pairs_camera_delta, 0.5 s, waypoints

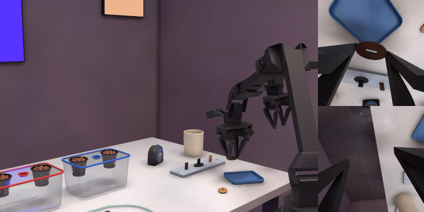R 421 63 1393, 4 99 14, -68 13 -72, 66. L 241 161 1297, -6 98 21, -73 10 -68, 43. Camera 446, 1 -99 -16

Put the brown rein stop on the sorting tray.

L: position x=+34 y=+39 z=-8 rotation rx=+0.2 ry=+0.5 rz=+0.0 grip=-10
